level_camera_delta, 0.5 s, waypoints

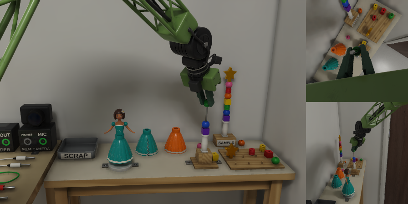R 182 264 902, 32 86 39, 77 0 -63, 19. Base. Camera 465, 0 27 96, 100 -1 0

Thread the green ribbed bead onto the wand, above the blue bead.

R501551501501500500497 B500500500
